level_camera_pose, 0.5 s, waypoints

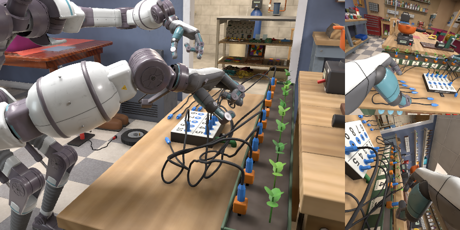R 164 265 699, 75 62 -22, 51 -33 79, 18, tips 25 33 133, 25 87 135, 8 54 93. L 58 217 1207, -6 76 -65, -100 0 9, 50, tips 21 -9 153, 21 -106 154, 8 -54 93. Base. Camera 409, 0 37 93, 100 0 0
R541566425575562478551467579018t500500500i500500500m500500500 L515554552494576435400500509050t500500500i500500500m500500500 B500500500

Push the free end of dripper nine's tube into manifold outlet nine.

R524566431560579487569458559016t499500500i500497501 L515554552494576436400500509050t501500500
